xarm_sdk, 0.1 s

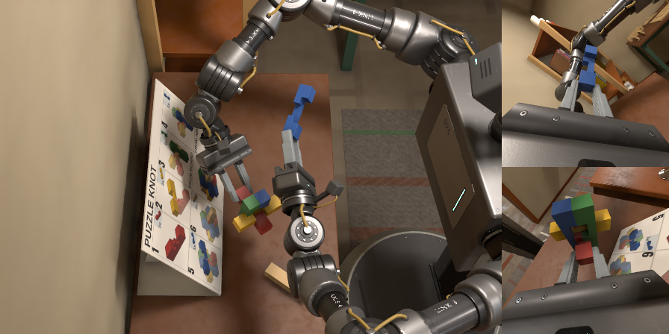R 557 -72 983, -31 67 -68, 90 44 3, 27. L 455 -82 1169, -3 -99 12, -41 -10 -91, 27. Base. Camera 657 687 2440, -8 -49 -87, -99 14 1
right.set_servo_cartesian([556.7, -71.7, 982.8, 177.5, -47.5, 118.1])
right.set_gripper_position(206)
left.set_servo_cartesian([455.0, -81.5, 1168.9, -82.3, -24.0, 174.9])
left.set_gripper_position(206)
base.move(0.0, 0.0, 0.0)

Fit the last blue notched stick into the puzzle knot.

right.set_servo_cartesian([558.6, -67.9, 1000.4, 178.8, -48.0, 120.7])
right.set_gripper_position(0)
left.set_servo_cartesian([482.5, -57.9, 1174.2, -81.6, -15.2, 170.2])
left.set_gripper_position(1)
